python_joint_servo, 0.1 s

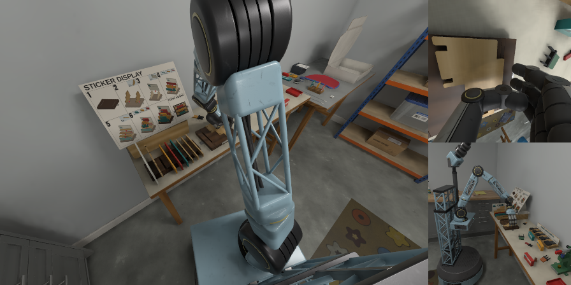R joints -26 21 -23 117 -31 39 96, 662 -53 906, 17 -44 -88, 33 -82 47, 0, tips 0 27 129, 30 31 178, 0 30 178, -30 30 178. Torso joints 359. Base. Camera 16 183 1509, 65 -18 -74, -27 -96 0
arm.servo_j([-0.458, 0.369, -0.398, 2.037, -0.534, 0.688, 1.683])
arm.gripper.move(0.000)
arm.move_thumb(0.000, 0.027, 0.129)
arm.move_index(0.030, 0.031, 0.178)
arm.move_middle(0.000, 0.030, 0.178)
arm.move_ring(-0.030, 0.030, 0.178)
torso.move(0.359)
base.move(0.000, 0.000, 0.000)

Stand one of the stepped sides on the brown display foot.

arm.servo_j([-0.457, 0.372, -0.398, 2.039, -0.534, 0.684, 1.682])
arm.move_thumb(0.000, 0.026, 0.128)
arm.move_index(0.030, 0.030, 0.178)
